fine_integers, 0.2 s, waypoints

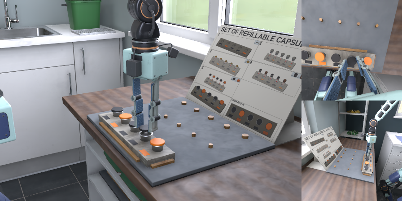R 407 -136 83, 0 0 -100, 25 -97 0, 34. Camera -34 -797 424, 53 77 -34, 82 -57 0
40682,-13563,8315,-31147,-4026,-27,3438

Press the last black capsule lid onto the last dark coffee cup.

40682,-13561,7915,-31149,-4032,-35,2545
